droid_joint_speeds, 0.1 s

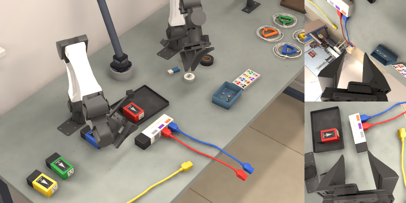R joints -27 2 116 74 56 64, 309 -281 122, 9 58 -81, 99 -9 5, 66. L joints 39 -11 114 35 90 51, 325 45 173, 53 -43 -73, -5 85 -53, 51. Camera 1185 -1160 1387, -48 55 -68, 76 65 -2

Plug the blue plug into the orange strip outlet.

[0.00, 0.00, 0.00, 0.04, 0.00, -0.02, 0.12, 0.00, 0.00, 0.00, 0.00, 0.00, 0.00, 0.32]
